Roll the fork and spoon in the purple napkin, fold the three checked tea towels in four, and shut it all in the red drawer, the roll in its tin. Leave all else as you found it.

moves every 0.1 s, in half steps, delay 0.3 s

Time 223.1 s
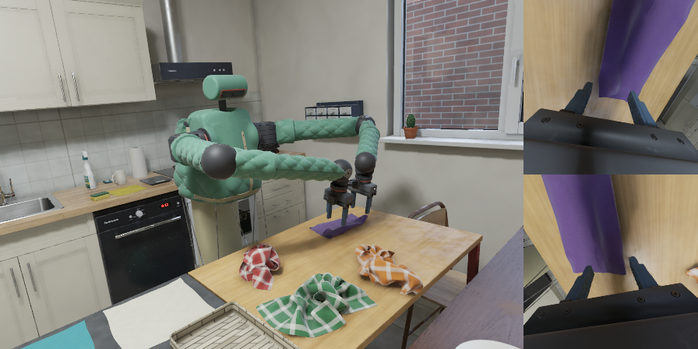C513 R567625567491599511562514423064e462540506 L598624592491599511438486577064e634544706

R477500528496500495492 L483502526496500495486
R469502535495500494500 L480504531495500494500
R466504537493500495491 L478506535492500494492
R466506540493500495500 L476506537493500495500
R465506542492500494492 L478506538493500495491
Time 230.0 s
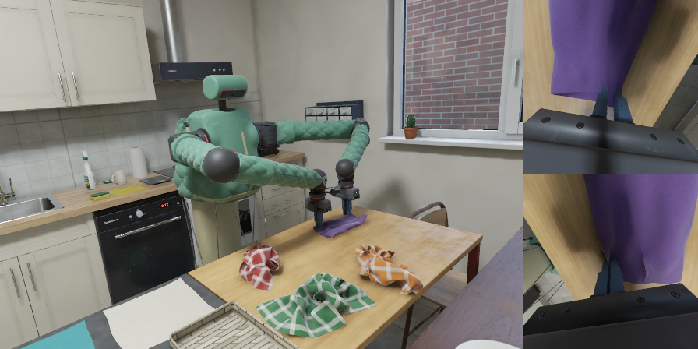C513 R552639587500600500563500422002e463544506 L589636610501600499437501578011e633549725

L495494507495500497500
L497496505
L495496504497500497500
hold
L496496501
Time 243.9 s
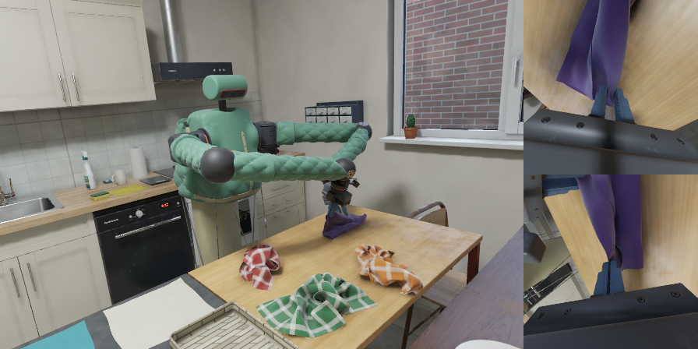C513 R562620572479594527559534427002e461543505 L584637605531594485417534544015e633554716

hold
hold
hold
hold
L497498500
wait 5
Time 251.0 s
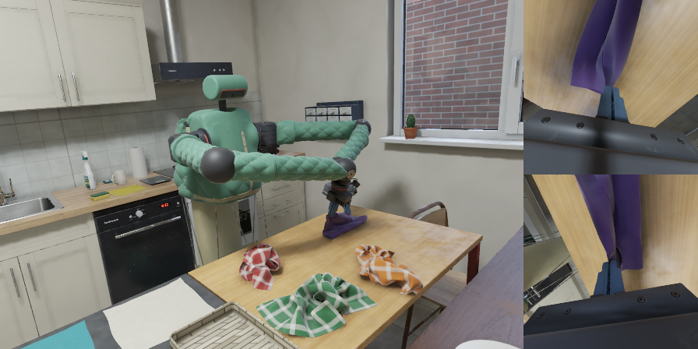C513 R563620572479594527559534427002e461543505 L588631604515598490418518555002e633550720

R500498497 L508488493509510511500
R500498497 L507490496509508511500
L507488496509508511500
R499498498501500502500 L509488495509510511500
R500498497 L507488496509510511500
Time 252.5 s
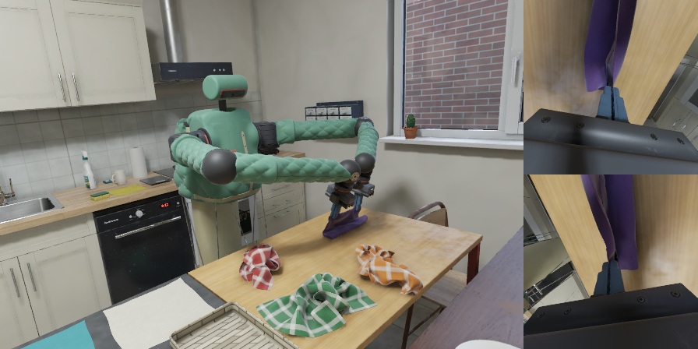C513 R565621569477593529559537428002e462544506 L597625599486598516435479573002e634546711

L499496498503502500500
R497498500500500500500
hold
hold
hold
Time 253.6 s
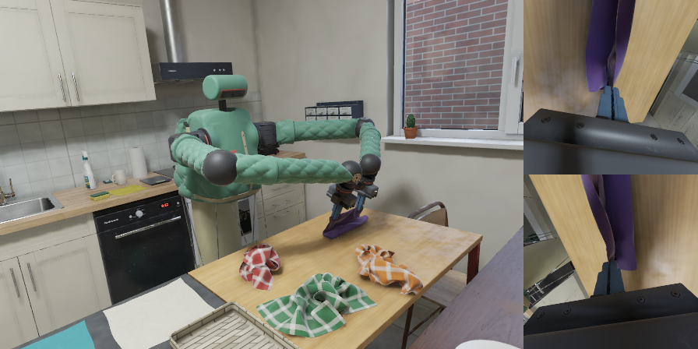C513 R566621568476592530558539429002e463545506 L598625598482596522440471574002e634546707

R509506486505500506500 L509500489512500511500
R508506485505500506500 L506500489514500509500
R506508489504500505500 L506502489512500508500
R505510493505500503500 L505504490509500508500
R503510495505500503500 L505506493509500508500e497508460
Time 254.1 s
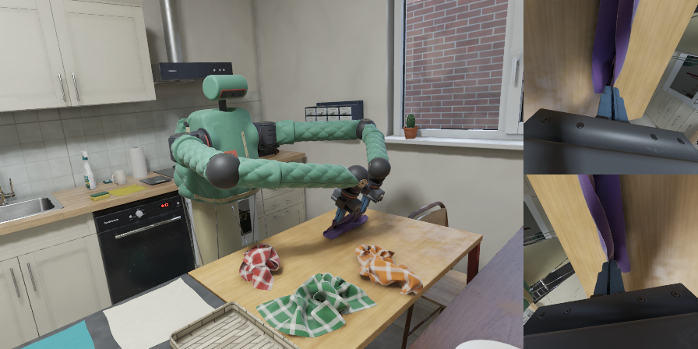C513 R568624565472590534557545431002e465548507 L601626595474591531443459571002e634548701

R502510493 L503504495509500508500
R503508492503500503500 L503504492508500506500
R503510492504500505500 L505506493508500506500
R505510493505500503500 L505504493509500508500
R505510493505500503500 L505504493509500508500
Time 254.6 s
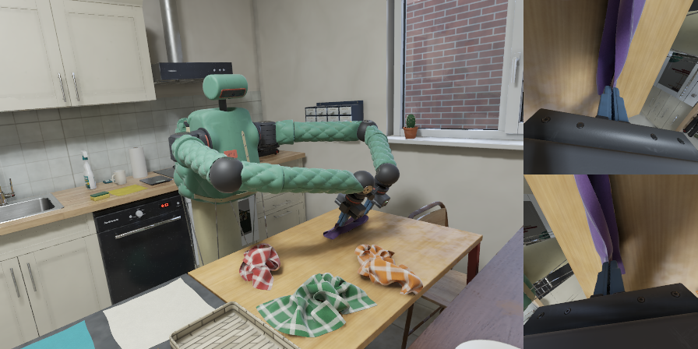C513 R570627562469587538555549432002e467552508 L603628592467586540446448567002e634549694

R502510493 L502506493508500506500
R499510496503500503500 L500506497507500505500
R499510498 L500506497507500505500
R500510500503500503500 L502506496508500506500
R502510499 L502506496508500506500
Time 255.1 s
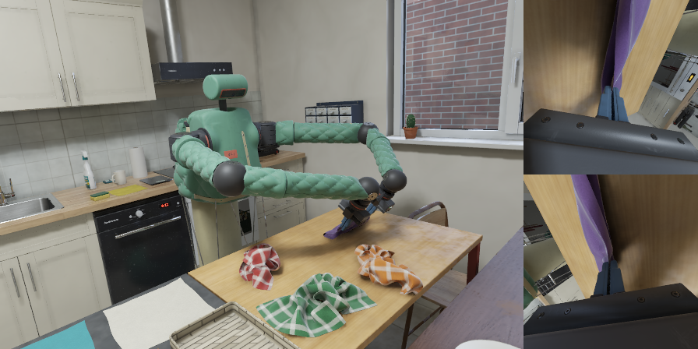C513 R572631560466585541553553435002e469555510 L605631590462580546450440562002e633552688

R500512497504500502500 L502506496507500505500
R500508497 L500504497505500503500
R499506498 L499502498505500503500
R499502498501500502500 L497502500504502505500
R496502498 L499502498
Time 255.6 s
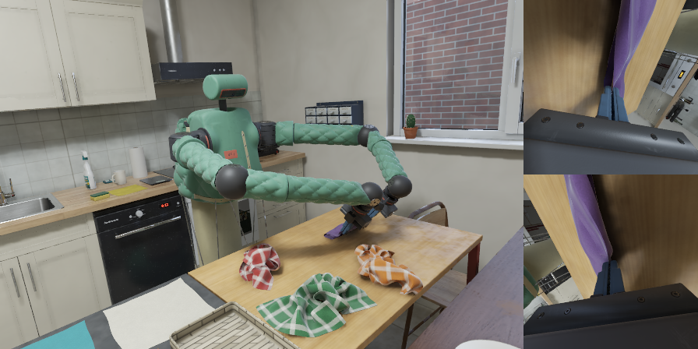C513 R572634560464583543552556436002e470558511 L606633589458575551453434558002e632554683

L499498498501500502500
R497498500 L497496500
hold
hold
L498500501
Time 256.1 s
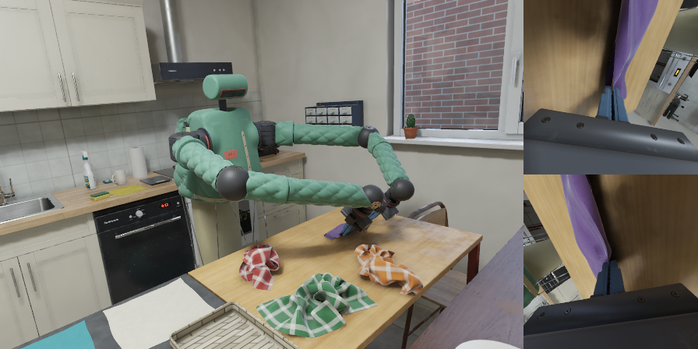C513 R573636559464582545552558437002e471560511 L606634588456572554455431556002e632556681

R496500501 L497502503
R496502501 L497504503502500499500
R496502501 L497502503
R497500503 L496502501
R497500503 L496504501
L497502503
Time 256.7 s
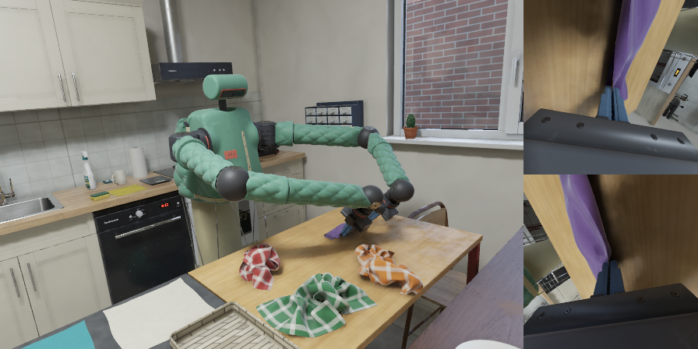C513 R572636559464582544552557437002e471560511 L606635589456572554455430556002e632556681

hold
R496498501 L497498500499498498500
L497498500
hold
hold
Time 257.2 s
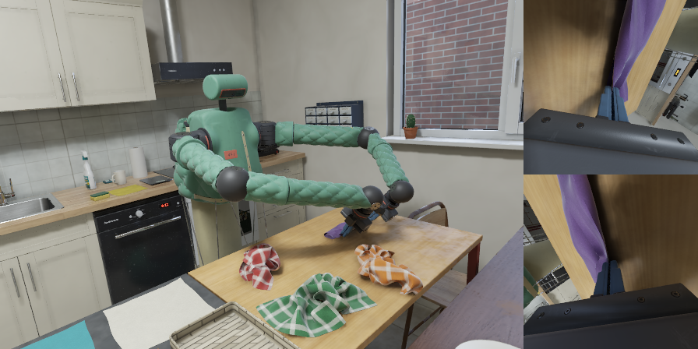C513 R572637560464582544552557437002e471561511 L606636589456572554455430556002e632557681

R499496498500502500510 L497496500500500500510
L497496500500502500500e497500481
R499494498 L497496500
L499494498500500500509
R500488497 L500490497500500500500
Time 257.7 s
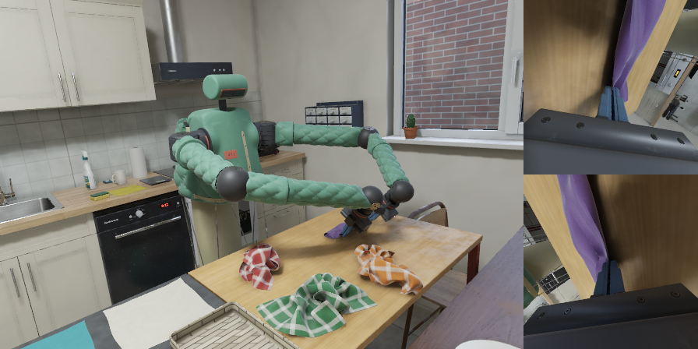C513 R572637560464582545551558436002e471561511 L606636589456572554454431556002e632557681

R502488496e514496509 L502488493
R503486495 L503486492
R502486493499500498503 L503486492
R500488494 L503488492500500500503
R503486495502500499504 L503488492
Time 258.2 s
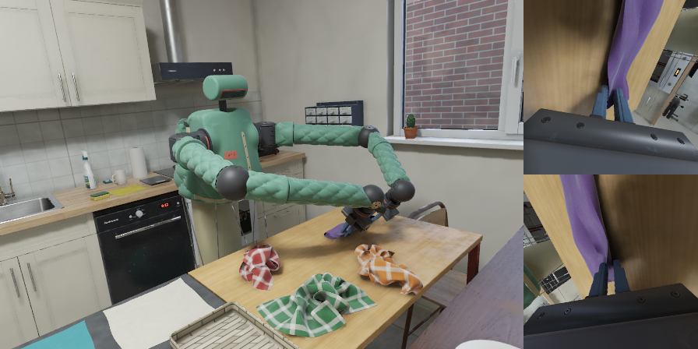C513 R573635559464582545551558436012e471560511 L607634588456572554455431556012e632555680

R503488495 L503488492
R502486496499500498508 L503486495499500498508
R499482498491500492500 L499480496489500491500
R497476503482500486508 L494476500479500482508
R495472504480500483500 L490474501475500477500
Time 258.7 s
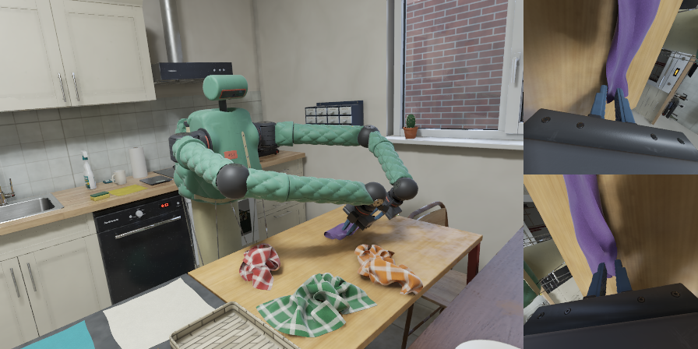C513 R575632557464582545552557436024e471558511 L608632586456572554455431556023e631554678

R495472504480500483508 L491474502473500478508
R496476501480500483500 L493474498473500478500e504480526
R496476501480500483508 L493474498473500478508
R492478507481500485500 L489480502474500480500
R489482512481500485508 L485484508477500480508
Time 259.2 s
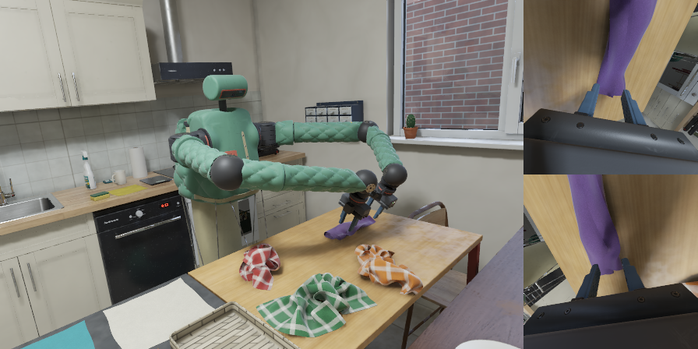C513 R574627557474591533557542429040e468550508 L607627585468586540446449567039e633549687

R489482515482500486500 L484484509479500482500
R486482515481500485508 L483484507476500481508
R486484515482500486500 L484486509477500483500
R486484512484500485500 L484486509480500483500
R491488508 L488488505487500488500
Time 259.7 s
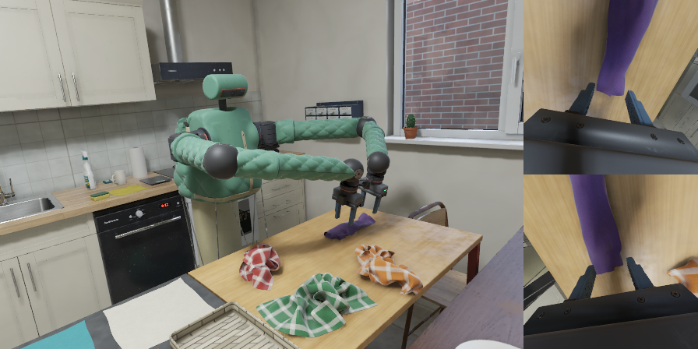C513 R573622560489598514562518423064e464540506 L605622586487598516439479576063e634545699

R494494502497500497500
hold
R500498500
hold
hold
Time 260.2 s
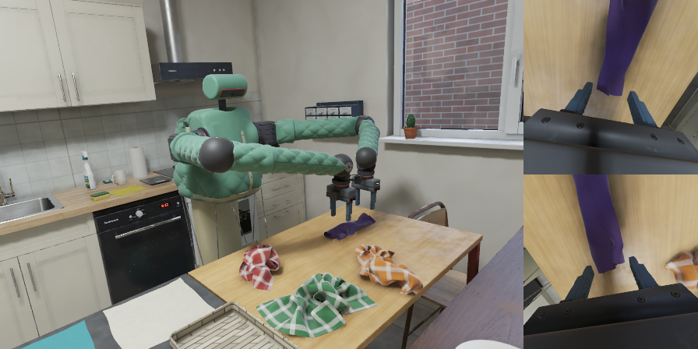C513 R571620562497600504563505422064e461535505 L602620588497600504437495578063e634544707

hold
R496494501 L497496503
R496496501
hold
hold
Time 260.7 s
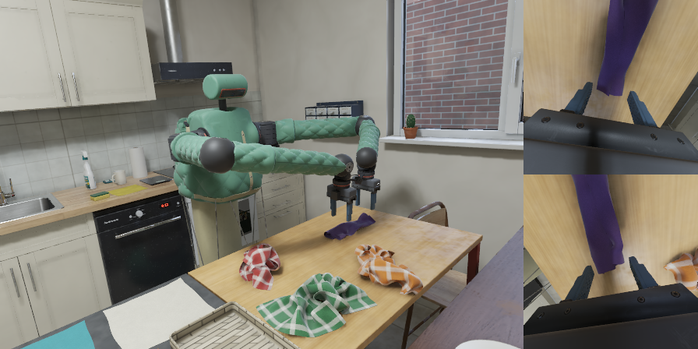C513 R571620562497600505563505422064e462535506 L603620588497600504437495578063e634544707

hold
R497502505499500498500 L495502504500500500497
R497508508497500500497 L492506507499500498494e501504492
R496512511497500500500 L491512511e500504497
R496514514499500498494 L492514512499500498489
R495520518497500497500 L491520514497498497500
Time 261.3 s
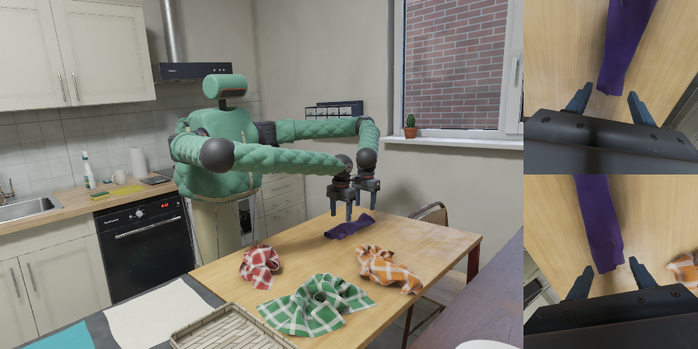C513 R571620563498600504563505422064e462535506 L602621589497600504437495578063e634544707

R493528522495498497497e522516510 L488524516497498497494
R494530524495498497500e522516510 L487526519496500498500
R496526522e518516508 L490526519496500498500
R495524515499500498500 L491524514
R497518505 L494518505
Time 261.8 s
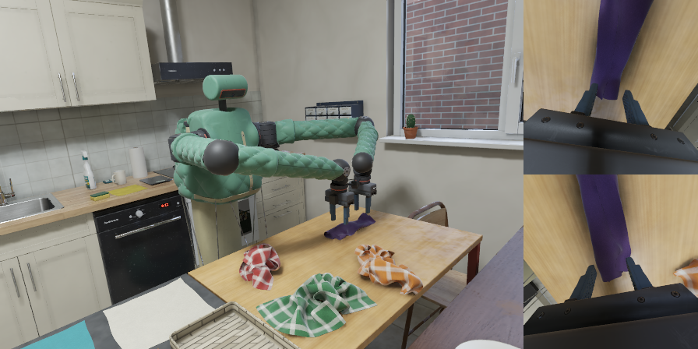C513 R570627567499600500563501423054e464537507 L600626592499600502437498577045e634545710

R497512500 L497512500
R494512500 L497510500
R496508501 L496506501
L496504501
R498498501 L497502500499500498500
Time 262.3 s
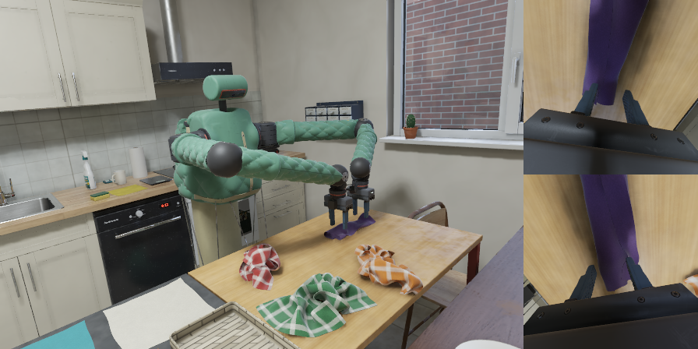C513 R570632570500600499563500423054e466540508 L600632594499600500437499577045e634548712

L497498500
R497498500
hold
hold
hold
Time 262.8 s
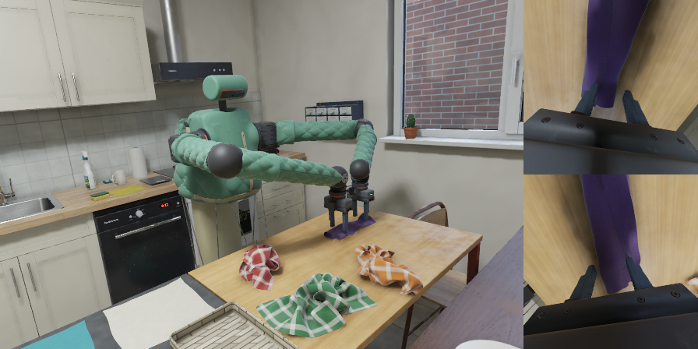C513 R570634570500600499563500423054e466540508 L599634594500600500437500577045e634549712

R497498500
L499498498
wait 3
R497498500 L497498500
R497502500 L497502500
R497506500 L497506503
R498506501 L497506503
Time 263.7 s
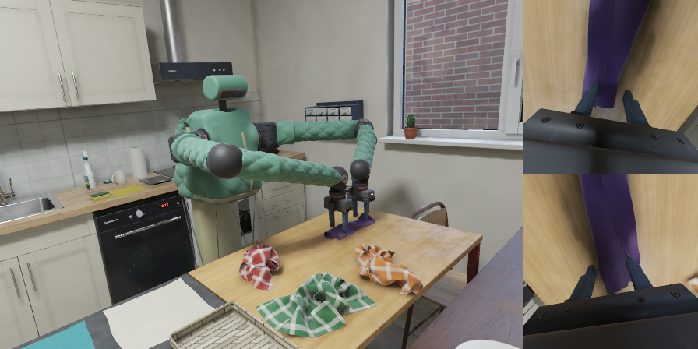C513 R570634570500600499563500423054e466541508 L599634594500600500437500577045e634549712

R498506501 L497504500
R498506501 L497504500
R497506500 L498506501
R497506500 L498506501
R496504501 L497504500
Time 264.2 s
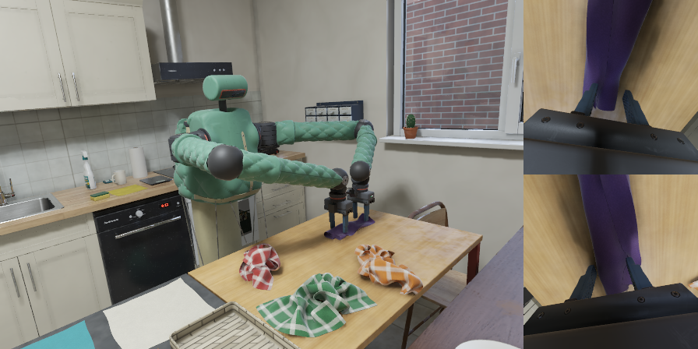C513 R570636570500600499563500423054e467542508 L599636594500600500437500577045e634550712

hold
R497498500
hold
hold
hold
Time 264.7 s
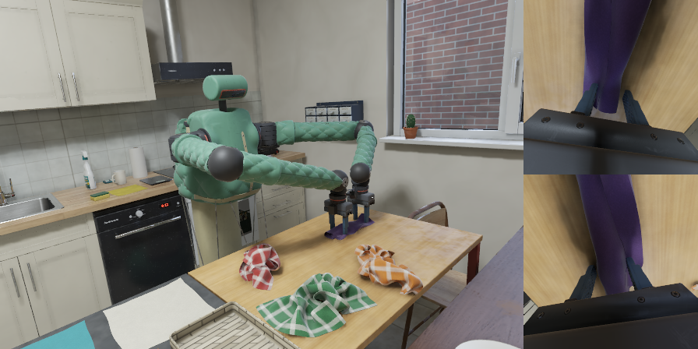C513 R570638569500600499563500423054e467543508 L600638594500600500437500577045e634551712

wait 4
R497498500500500500496 L498496501500500500494
R497496500500500500492 L500496500500500500488
hold
R498496501500500500496 L499496498502500499494
L500496497
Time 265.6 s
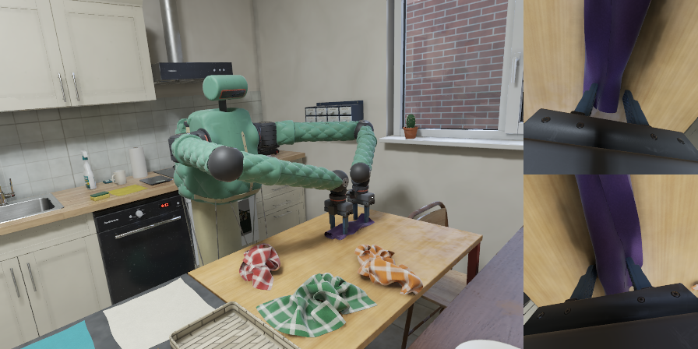C513 R570638569500600499563500423053e467543508 L600638594500600500437500577045e634551712

R497498500500500500496 L500498497500500500492
R499498498
hold
hold
R497498500500500500490 L500500500500500500490
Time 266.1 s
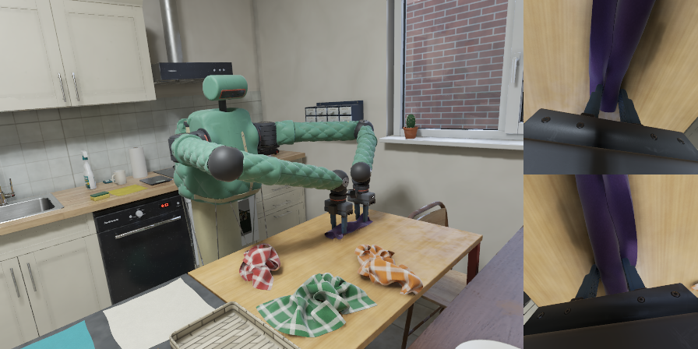C513 R570638569500600499563500423041e467543508 L600637593500600500437500578028e634550711

R497498500500500500490 L500500500500500500490
R497498500500500500490 L498502501502498499490
hold
hold
hold
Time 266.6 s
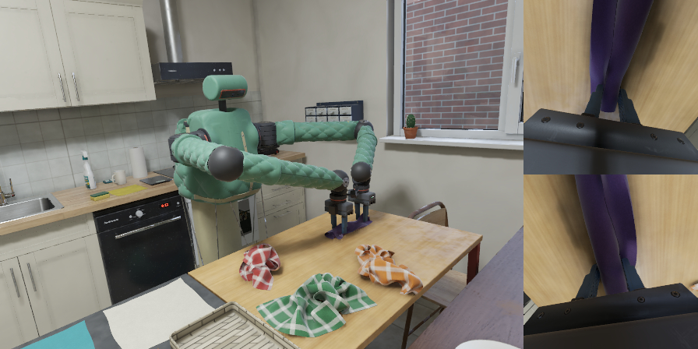C513 R570638569499600499563500423040e467543508 L600637593500600500437500578027e634550711

hold
hold
hold
hold
hold
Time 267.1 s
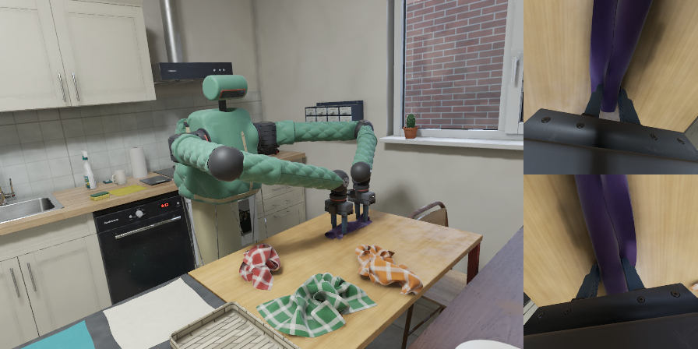C513 R570638569499600499563500423040e467543508 L600637593500600500437500578027e634550711

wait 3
R496494501 L498500501
R497490500 L500498500e501498489
R498488501 L499494498
R498486501 L499490498
R496484501 L498488501500498500490
R497482500500500500490 L500482500500498500491
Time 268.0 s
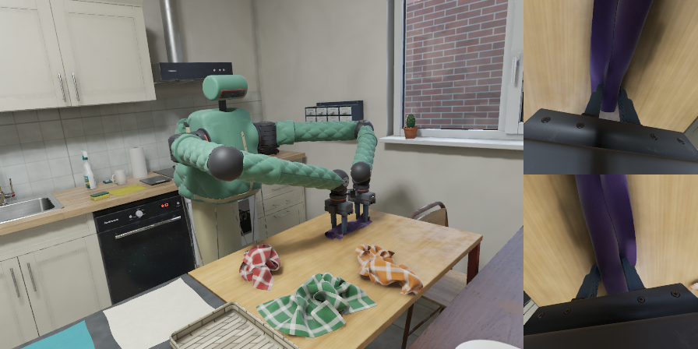C513 R570637569499600499563500423040e467542508 L600637593500600500437500578027e634550711

R497480500502500499490 L499480498500500500491
R499476498500500497490 L497480497500500500492
R500472497500500500490 L499474496500500500494
R502468496500500500490 L503468495500500500495
R502466496500500500491 L503466495500498500495
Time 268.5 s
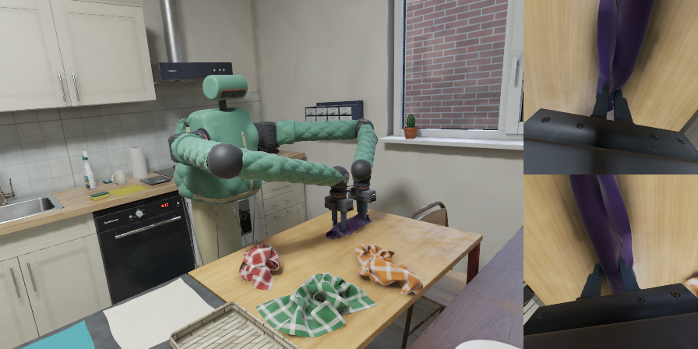C513 R570633569500600500563500423027e466540508 L601634593500600500437500578011e634548711

R502466496500500500493 L503464495
R503464495500500500494 L502462493
R502462493500500500494 L502462493e502484487
R500464494 L502466493
R502466496 L503466495
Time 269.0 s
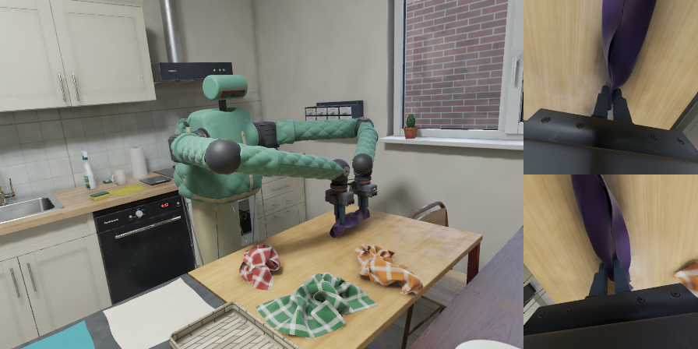C513 R571626568500600499563500423012e465537507 L602626592500600500437500577009e634546711

R500472497 L503470495
R500476497 L502474496
R499480498 L500480497
R499482498 L500484497
L499488498
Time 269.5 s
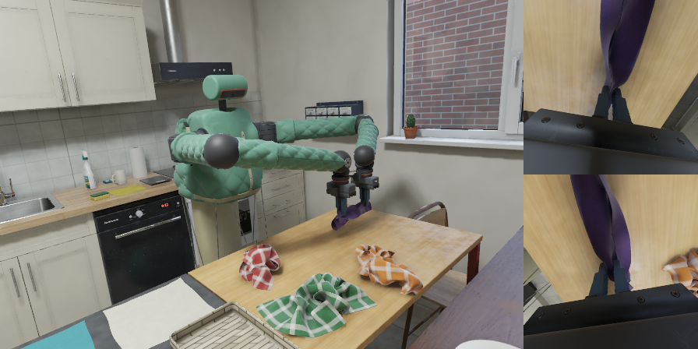C513 R573617566500600499563499423012e465532507 L603618590500600500437499578008e634542711

hold
hold
hold
R497498505504500505500 L498500504504498502500
R498502513509500508500 L498502510508498506500
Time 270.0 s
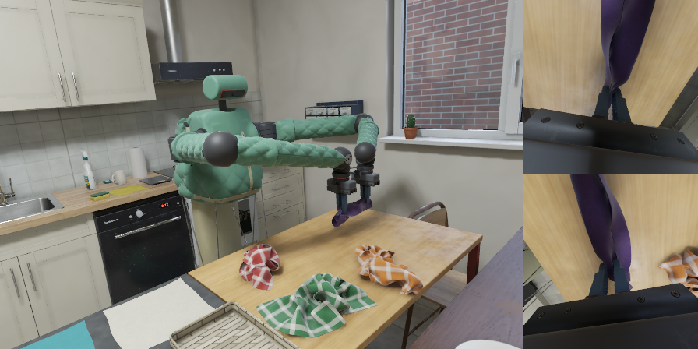C513 R573614566500600499563499423012e464531507 L604615590500600500437499578008e634541711

R500504516515500511500e521524508 L499502514512498511500
R499504517516500512500 L500504516516498512500
R499506523520500517500 L500506521520498517500
R498508528526502520500 L500506527523500520500
R501508528527502522500 L501506528526500520500
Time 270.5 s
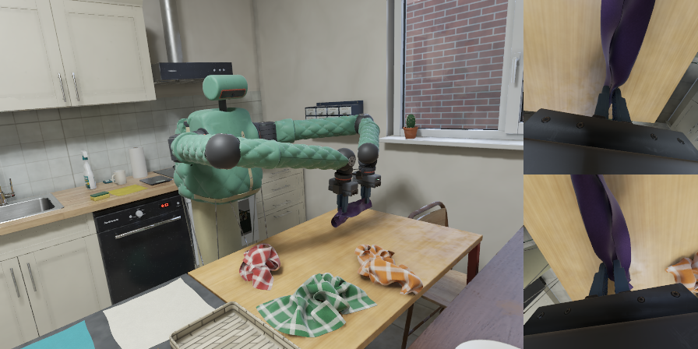C513 R574615568494600507563509423012e466533508 L604616592494600507437490577007e634542710

R499508530527500522500 L501508528527498522500e502510469
R499508530527500522500 L500508527527498522500e501508465
R501506531528500523500 L501504528527498522500
R501504528528500523500 L501504528527498522500
R501506531528500523500 L501506528527498522500
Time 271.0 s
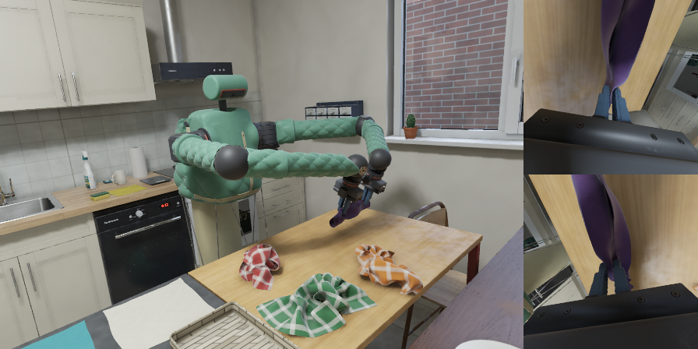C513 R574618575476592529558538428012e471543510 L605619599475592530442461572007e634544707

R501506528527500522500 L500506527528500520500
R501504528526500520500 L501504526527500519500
R500502524524500519500 L501502523523498517500e499514472
R499502520519500515500e529540527 L500500518519498515500e502500469
R499500514513500512500 L499500514515500511500e499492469
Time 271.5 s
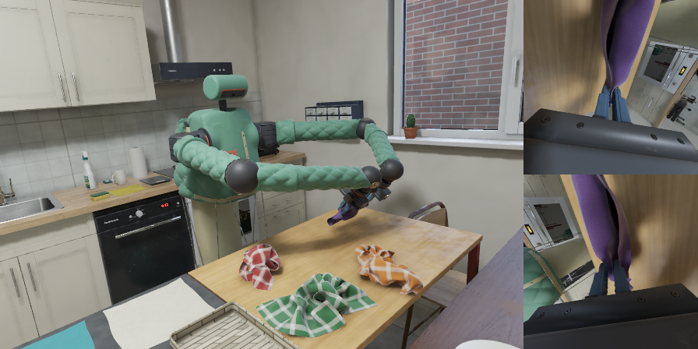C513 R576621583458575551547566441012e478556515 L606621606458575551453434559007e634547702

R499498511511500509500e521524521 L498498510511500506500e498492470
Le499502477
L498494501
hold
hold
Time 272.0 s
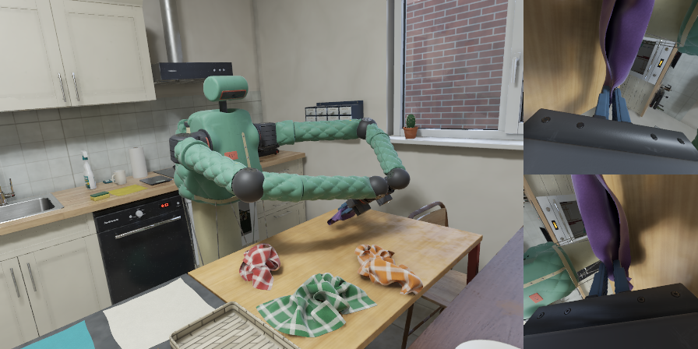C513 R576622587450562561539579452012e483565519 L607622610450562561461421548007e634546697

hold
R497500500 L500500500
R499504498 L500504500
R502508499 L502508499
R502510499 L502510499
R502514499 L503516497502498499500
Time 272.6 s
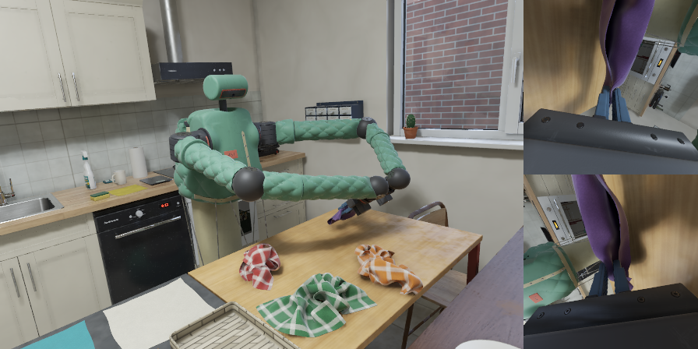C513 R576622587450562561539579452012e483564519 L607622610450562561461421548007e634546697

R503518497 L505518496
R505518496 L505520496
R505518496 L503518495
R505514493 L506512492
R508508488 L509508489
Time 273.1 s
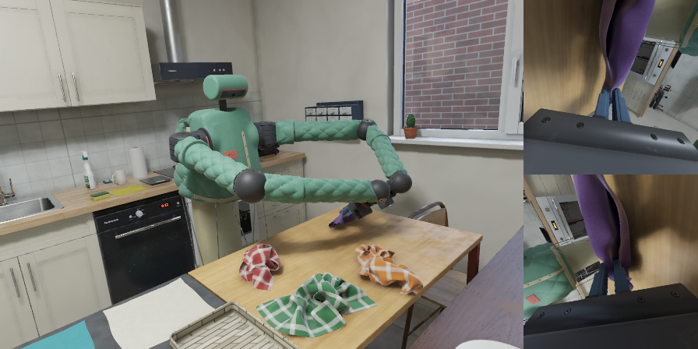C513 R578626586450562561539579452012e484566521 L608626610450561561461421547007e634548696

R509504486 L511506488
R511504488 L511506485e496508469
R511506488 L512504487e497508466
R511506485 L511504485e495508464
R514502482 L514502482e494494454
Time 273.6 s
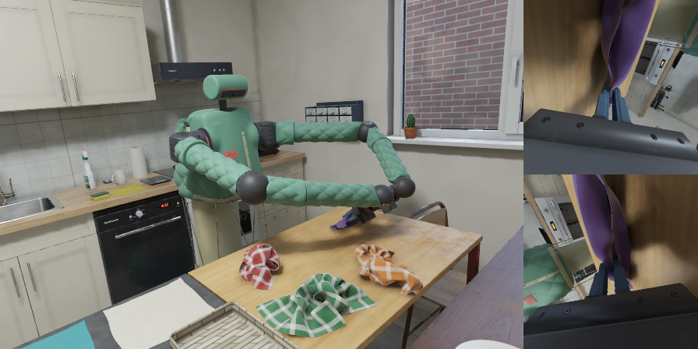C513 R580630584450562561539579452012e486569523 L610630608450561561461421547007e634550693

R517500480 L517500480e495484449
R517500480 L518498479e493494450
R518498479 L520496477e494506457
R520494477 L520494477e493510456
R516504478 L518502479e491516457
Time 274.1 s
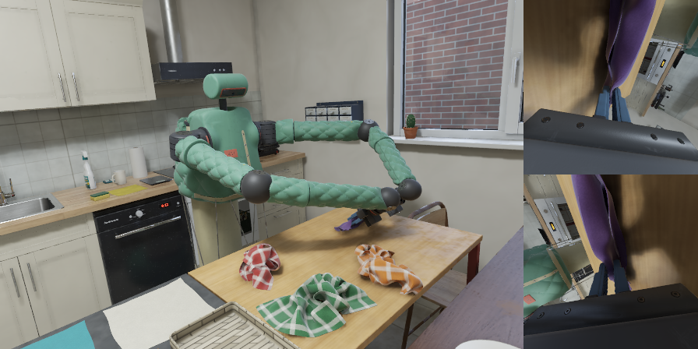C513 R584632579450562561539579452012e489569525 L615632603450561561461421547007e633547686

R520494477 L520494477
R517500480 L517500480
R517500480 L518500479
R518496479 L520496477
R518498479 L518498479
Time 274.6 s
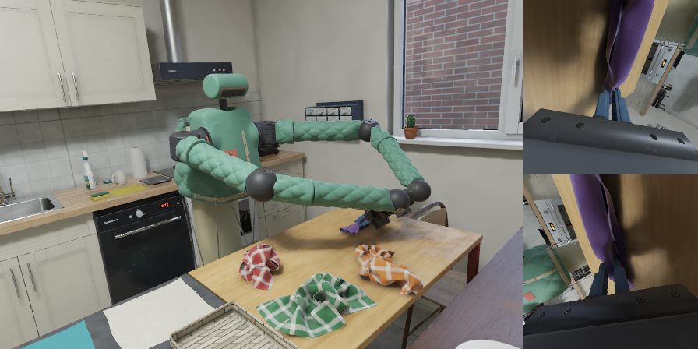C513 R591632572450562561539579452012e494568529 L621632596450562561461421548007e632547679

R517498480500500500500 L518498479
R514498482 L515498481
R509496486 L511496485
R506498489 L508496488e490512461
R505498490 L506496492e491512463
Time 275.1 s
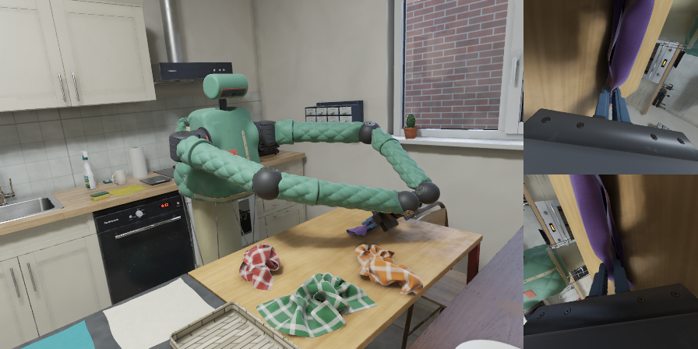C513 R597633566450561561538579452012e499569534 L627633590450561561461421548007e630549672

L502496496e492514470
Le493512474
hold
hold
hold
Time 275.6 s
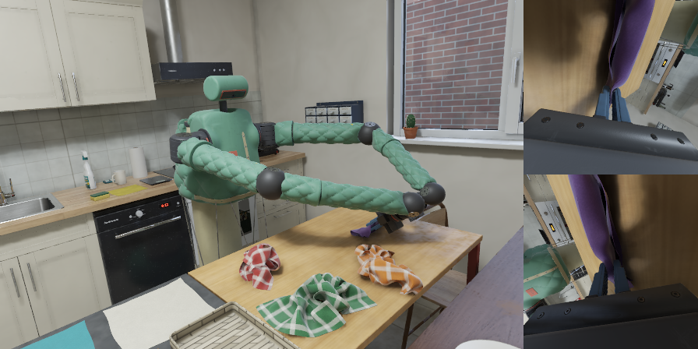C513 R599633563450561561539579452012e502569537 L630633587450561561461421548007e629549669

hold
R496496501496500495500 L497496500496498495500
R494496502492500491500 L496496501492498491500
R494494502487500488500 L494494502488500486500
R494494502485500486500 L494494502484500485500
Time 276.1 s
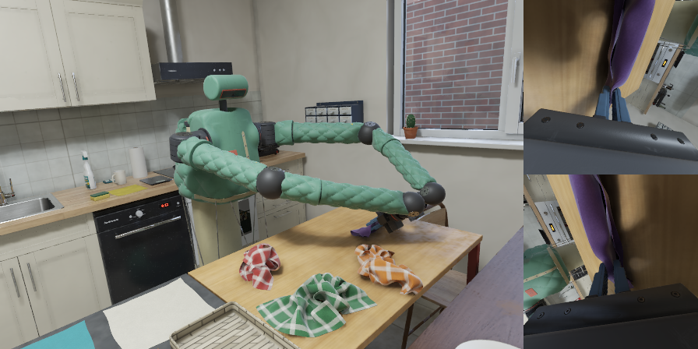C513 R599633563450561561539579452012e502569537 L630633587450562561461421548007e629549669

R495494504480500483500 L495494504480500483500
R494494505477502480500 L495496504476500479500e507486529
R494492502475502477500 L496494501475498477500
R494494502475500477500e490466485 L494492502475498477500
R494494505475500477500 L494496505475500477500
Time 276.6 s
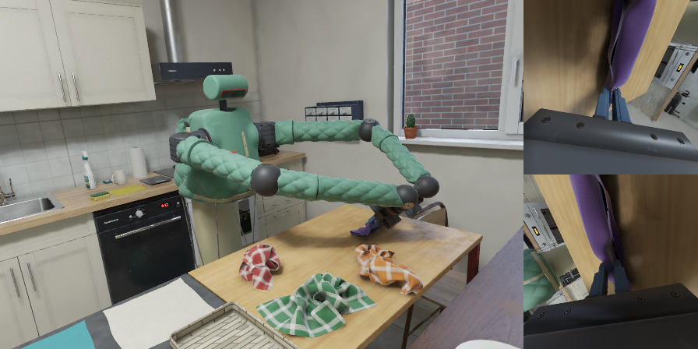C513 R599632564456572554546570445012e497564531 L629632588456572554454431555007e631545677

R492496507473500478500 L492498507473500476500
R490500506473500478500 L492500507475498477500
R491498508475500477500 L492498507475498477500
R492500507479500482500 L491498505477500480500e501494531
R494500505482500486500 L493496504481500485500
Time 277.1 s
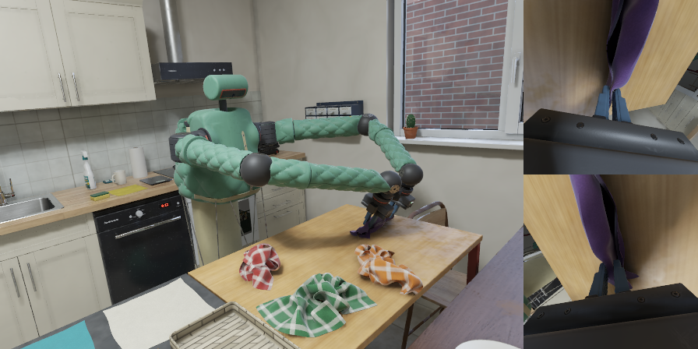C513 R598631565474591532558541429012e490552523 L628632589475591532442459571007e634540692

R494500502487500488500 L494496502487498488500
R494500502489500491500 L496496501489498491500
hold
R496500501499500498500
hold
